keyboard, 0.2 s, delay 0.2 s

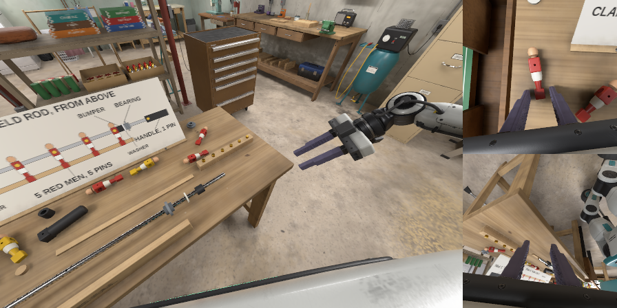R 225 386 317, -71 71 -1, 2 0 -100, 46. L -831 484 -77, -18 97 15, 66 1 75, 42. Base. Head -9 49. Camera 1343, 0 75 66, 100 0 0

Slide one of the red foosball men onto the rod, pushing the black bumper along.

L> x42
